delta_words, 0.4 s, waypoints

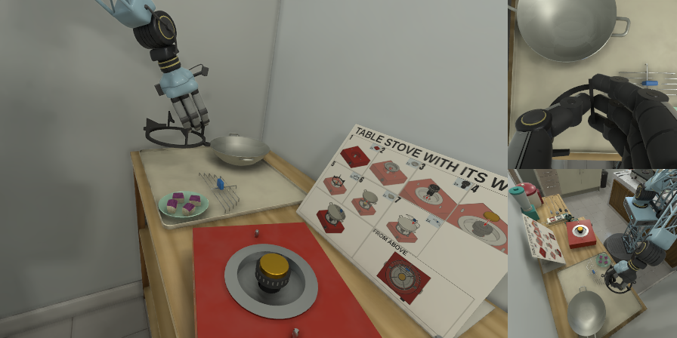R -165 232 835, 36 91 21, 44 3 -90, 0, tips 0 -12 175, 30 7 176, 0 10 178, -30 5 176. Base. Camera 415, 5 41 91, 99 -12 0

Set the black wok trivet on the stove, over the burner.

R right 74 up 2 near 140 tipnear 1 cw 16t500523487i500492497m500483492r500491496 B500500500
